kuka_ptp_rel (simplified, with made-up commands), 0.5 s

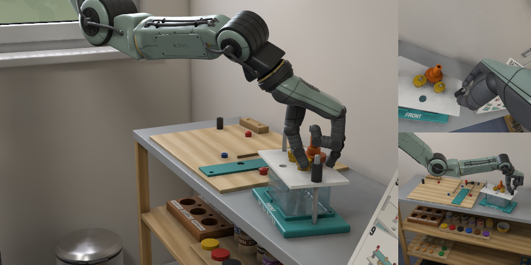R joints 60 36 58 26 -62 -42, 519 -569 145, 5 -3 -100, 91 -40 6, 15, tips 19 33 149, 20 80 150, 8 53 83, -13 50 76. Torso joints 828. Camera 3 -1412 477, 31 91 -28, 94 -33 -1

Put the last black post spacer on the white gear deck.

PTP_REL {A1 -4.98, A2 -9.23, A3 22.94, A4 -4.77, A5 -11.07, A6 9.79}
GRIP(14.7)
SET_middle({middle_x 0.6, middle_y -0.3, middle_z 4.1})
SET_ring({ring_x 0.0, ring_y -1.0, ring_z 0.8})
